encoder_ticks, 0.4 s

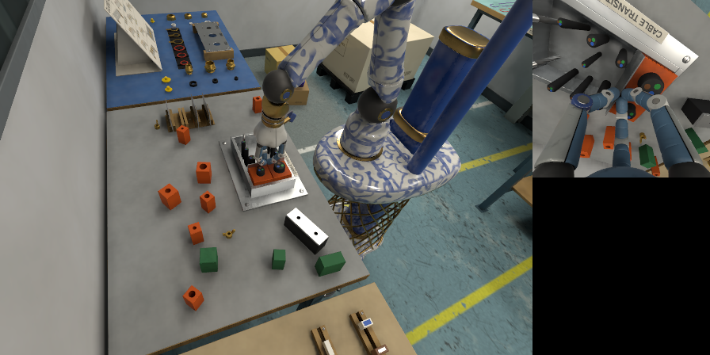R joints 5 9 11 124 -6 45 -79, 419 22 89, 4 -4 -100, 2 100 -4, 3, tips 0 -12 147, 8 5 147, -7 5 146. Torso joints 527. Base. Camera 653 561 705, -26 -59 -77, -94 33 7
2104,2154,2171,3459,1981,2560,1148,3,0,-12,147,8,5,147,-7,5,146,527,0,0,2048

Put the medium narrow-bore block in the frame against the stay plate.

2106,2139,2172,3449,1987,2585,1142,14,0,-15,147,13,8,146,-12,8,146,527,0,0,2048
